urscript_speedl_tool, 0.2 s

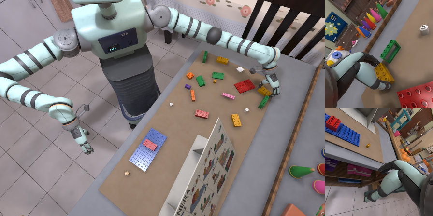R -378 729 193, 0 100 0, 36 0 -93, 76, tips 12 -5 104, 17 84 105, 3 84 105. L 502 783 468, 1 100 0, -61 1 80, 57, tips 13 -6 105, 17 -75 105, 3 -76 105. Base. Camera 819, -5 90 44, 100 6 0

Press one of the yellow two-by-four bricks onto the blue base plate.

speedl(in_tool([0.000, 0.000, 0.000, 0.00, 0.00, 0.00]), a=5) # right
rq_move(13) # right
set_thumb([0.000, 0.000, 0.000]) # right
set_index([0.000, 0.000, 0.000]) # right
set_middle([0.000, 0.000, 0.000]) # right
speedl(in_tool([0.000, 0.003, -0.055, 0.00, 0.00, 0.00]), a=5) # left
rq_move(121) # left
set_thumb([0.000, -0.001, -0.008]) # left
set_index([0.003, 0.005, 0.000]) # left
set_middle([-0.001, 0.006, 0.000]) # left
set_base([0.000, 0.000, 0.00])
